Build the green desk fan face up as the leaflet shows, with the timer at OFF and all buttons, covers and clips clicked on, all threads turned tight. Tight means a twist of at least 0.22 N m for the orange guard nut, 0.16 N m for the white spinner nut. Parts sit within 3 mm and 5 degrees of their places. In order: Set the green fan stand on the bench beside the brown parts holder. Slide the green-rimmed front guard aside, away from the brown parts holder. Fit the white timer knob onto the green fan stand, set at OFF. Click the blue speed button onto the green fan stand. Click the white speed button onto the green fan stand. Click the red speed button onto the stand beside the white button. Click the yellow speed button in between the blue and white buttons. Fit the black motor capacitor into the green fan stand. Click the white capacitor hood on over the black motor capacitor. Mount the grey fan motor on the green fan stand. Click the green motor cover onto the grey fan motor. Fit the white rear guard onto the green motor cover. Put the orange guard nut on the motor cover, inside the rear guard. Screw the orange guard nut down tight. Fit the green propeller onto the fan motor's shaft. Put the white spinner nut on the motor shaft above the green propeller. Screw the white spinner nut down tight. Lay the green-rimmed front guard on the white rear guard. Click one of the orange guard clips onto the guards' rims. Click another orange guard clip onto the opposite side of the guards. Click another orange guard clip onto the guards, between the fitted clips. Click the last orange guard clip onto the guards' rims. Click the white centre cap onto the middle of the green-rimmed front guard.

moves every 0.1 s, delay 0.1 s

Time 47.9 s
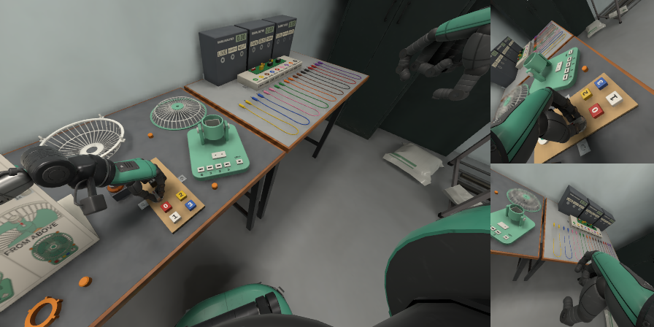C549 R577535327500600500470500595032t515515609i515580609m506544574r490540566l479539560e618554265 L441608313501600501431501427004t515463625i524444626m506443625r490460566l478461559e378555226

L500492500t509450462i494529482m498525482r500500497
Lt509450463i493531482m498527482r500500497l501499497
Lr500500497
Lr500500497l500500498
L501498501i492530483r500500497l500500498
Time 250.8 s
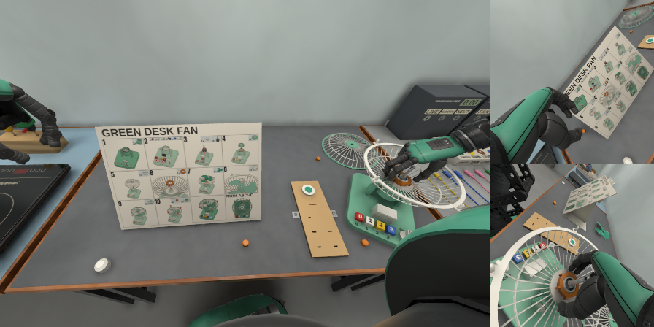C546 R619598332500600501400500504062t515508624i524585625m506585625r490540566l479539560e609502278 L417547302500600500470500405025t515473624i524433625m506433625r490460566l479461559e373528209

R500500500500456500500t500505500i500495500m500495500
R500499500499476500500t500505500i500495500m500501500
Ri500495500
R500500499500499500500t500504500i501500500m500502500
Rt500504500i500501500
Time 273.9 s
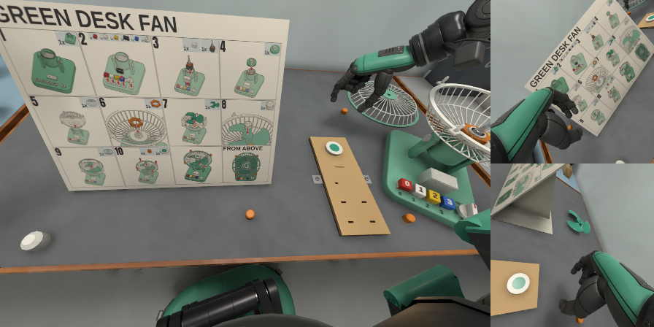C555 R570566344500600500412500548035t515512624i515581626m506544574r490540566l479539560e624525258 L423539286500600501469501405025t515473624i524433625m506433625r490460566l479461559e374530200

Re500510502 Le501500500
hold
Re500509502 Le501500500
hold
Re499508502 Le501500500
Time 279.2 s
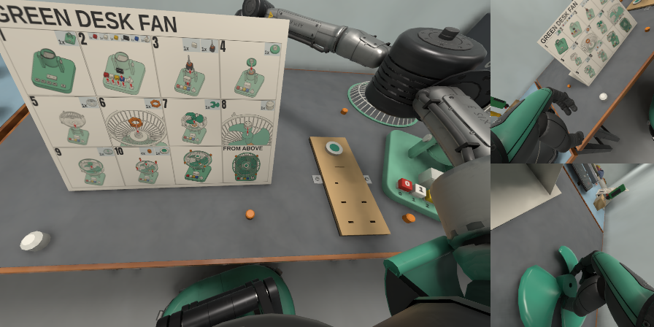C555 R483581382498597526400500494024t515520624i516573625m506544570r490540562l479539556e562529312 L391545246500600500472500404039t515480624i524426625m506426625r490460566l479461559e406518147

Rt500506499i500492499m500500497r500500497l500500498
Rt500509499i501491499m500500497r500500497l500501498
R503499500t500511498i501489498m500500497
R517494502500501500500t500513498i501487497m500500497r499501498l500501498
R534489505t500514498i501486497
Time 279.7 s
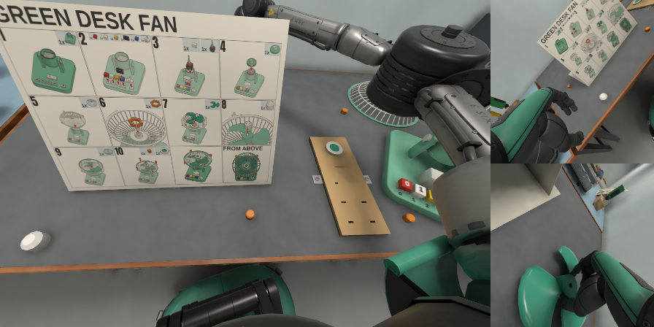C555 R483581382498597526400500494024t515519624i515573625m506544566r491540559l479540553e563529312 L391545246500600500472500404039t515480624i524426625m506426625r490460566l479461559e406518147

R548485508500501500500i502485497m500501498l500501499
R553485508500501500500r500501499
R555484507500502500500t500514497l500501499
R556483505
R555482500500502500500i502486497r500502499
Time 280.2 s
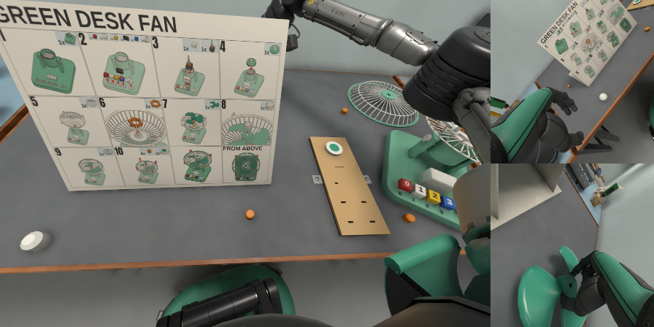C555 R509573386499596527400500497024t515519624i515572625m506545563r490541557l478541551e581527307 L391545246500600500472500404039t515480624i524426625m506426625r490460566l479461559e406518147

R555483494499502500500
R554484486499502500500
R552484480500502499500
R549484474500502499500
R547485470499502500500
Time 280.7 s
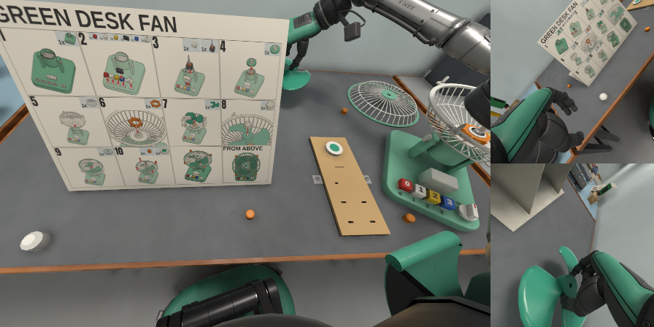C555 R535566381500596527400499500024t515519624i515572625m506545563r490543556l478542551e596526298 L391545246500600500472500404039t515480624i524426625m506426625r490460566l479461559e406518147

R545486466499502500500
R543486463500502500500
R542486462500502500500
R541487462499502500500
R536488467
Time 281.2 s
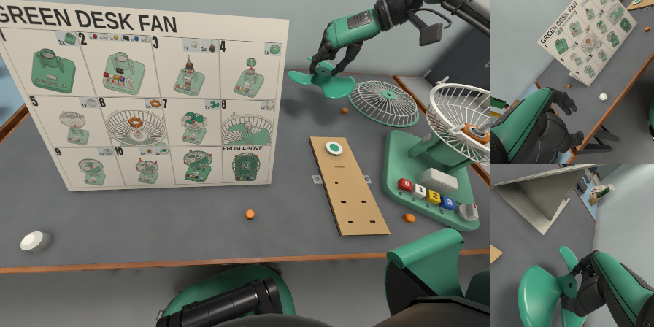C555 R558558364500596527400499504024t515519624i515572625m506545563r490543556l478542551e615526278 L391545246500600500472500404039t515480624i524426625m506426625r490460566l479461559e406518147

R529491474
R516494485
hold
hold
hold
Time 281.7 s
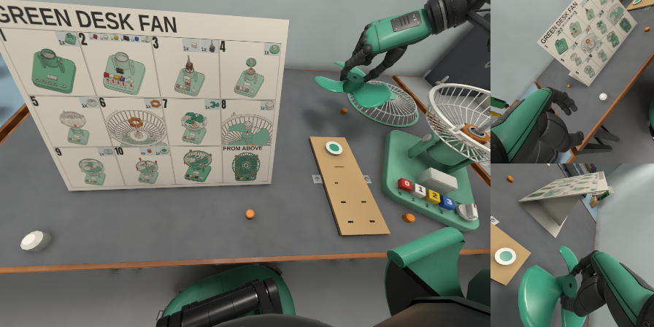C555 R570555352500596526400499505024t515519624i515572625m506545563r490543556l478542551e621528266 L391545246500600500472500404039t515480624i524426625m506426625r490460566l479461559e406518147

R500499500
R501494499e500496499 L500495499e500497499
R501487499e500488498 L500488499501500500500e499491497
R500479499501500500500e500479497 L500481498e497482496
R500474498e500475498 L500476498e496476496
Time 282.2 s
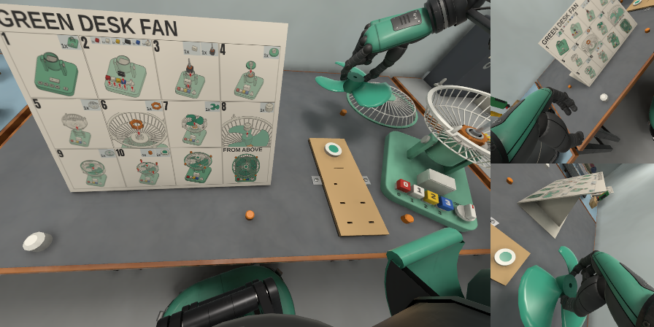C555 R570554353501597526400499505024t515519624i515572625m506545563r490543556l478542551e621528267 L391545247500600501472501404039t515480624i524426625m506426625r490460566l479461559e406518147

R500472498e499476499 L501473499e494475498
R500476500e499479500 L501476500e495478498
R500481501e499481500 L500480500e496480497
R499483500e499482499 L499483500e496480497
R500483500e500482498 L500483500e496479497
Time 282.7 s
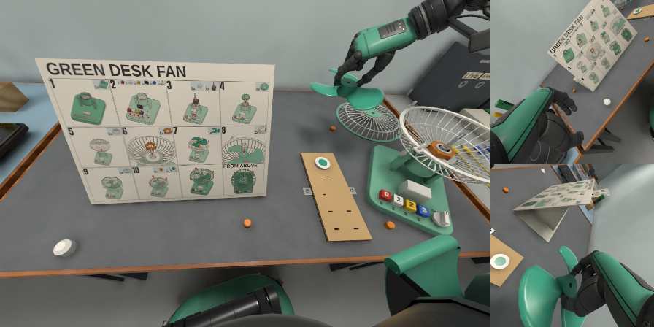C551 R567555359501596527400499504024t515519624i515572625m506545563r490543556l478542551e618528274 L389545252500600501472501404039t515480624i524426625m506426625r490460566l479461559e402519152

R500481500e499481499 L500481500e496478497
R500480500e499481499 L500480500e496477498
R500480500e499480499 L500480501e497477498
R500482500e499482500 L500483501e497479498
R499482500e499484500 L500483500e497480498
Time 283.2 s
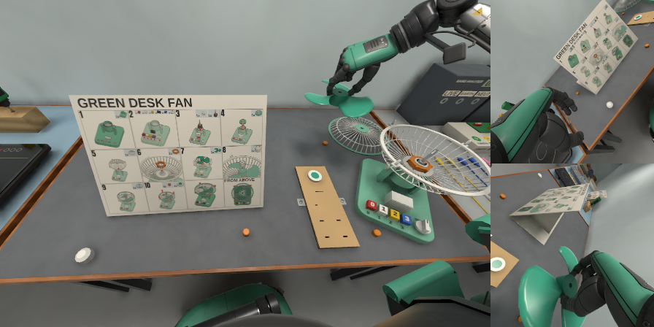C549 R566557364501596527400499504024t515519624i515572625m506545563r490543556l478542551e616532279 L388548257500600501472501404039t515480624i524426625m506426625r490460566l479461559e399521156

R500482500e498484500 L499481500e497478498
R500481501e498482500 L500481500e497476499
R500484501e498482500 L500483501e497475499
R499489501e498484500 L500488501e498476499
R500495500499501500500e499493500 L500494501499500500500e499485499
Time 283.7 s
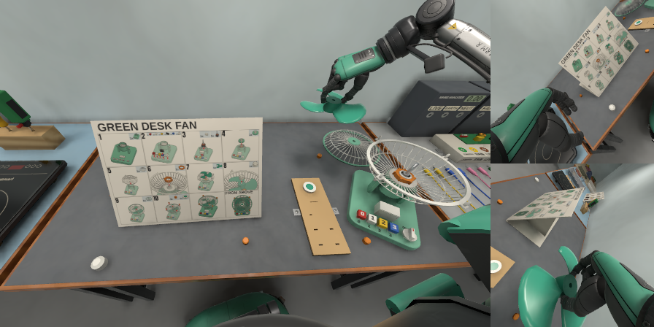C546 R564561370500596527400499504024t515519624i515572625m506545563r490543556l478542551e613535284 L386552262500600501473501404039t515480624i524426625m506426625r490460566l479461559e395520160

R500500500 L500499500
hold
hold
hold
R513499490500497500500
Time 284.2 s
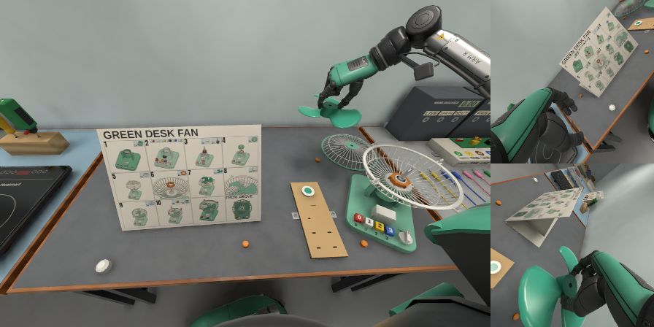C546 R563563371501597526400499505024t515519624i515572625m506545563r490543556l478542551e613537285 L386553263500600500473500404039t515480624i524426625m506426625r490460566l479461559e395521160

R526501481500493500500
R537503475501490499500
R541504473501487499500
R543505472500486500500
R543505472499485500500
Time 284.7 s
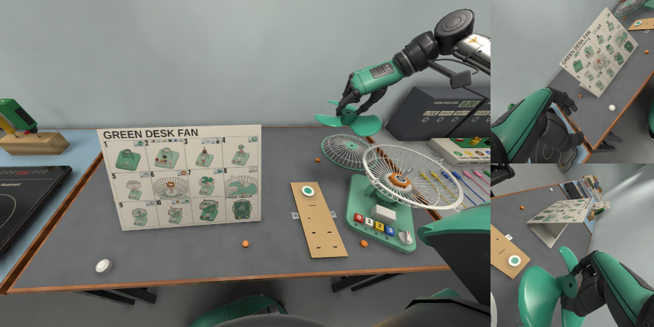C546 R576564362498596527400500491024t515519624i515572625m506545563r490543556l478542551e618533275 L386553263500600500473500404039t515480624i524426625m506426625r490460566l479461559e395521161

R543505471499483499500
R543505471500483499500
R543506472500483500500
R543507472499484500500
R542509472499485499500
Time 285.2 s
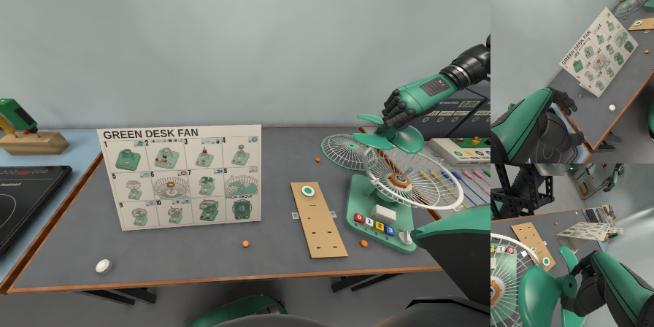C546 R598567347490596525407500463024t515519624i515572625m506545563r490543556l478542551e621528266 L386553263500600500473500404039t515480624i524426625m506426625r490460566l479461559e395521161

R541512473499486499500
R536517476500488499500
R529520481500490499500
R517519488499494499500t501514498
R506514496
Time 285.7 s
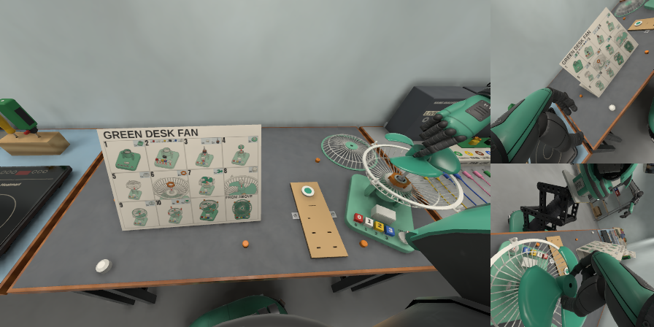C546 R619575333485596522419501442024t515519624i515572625m506545563r490543556l478542551e622525261 L386553263500600500473500404039t515480624i524426625m506426625r490460566l479461559e395521161

R500507500
hold
hold
L500500500
hold
hold
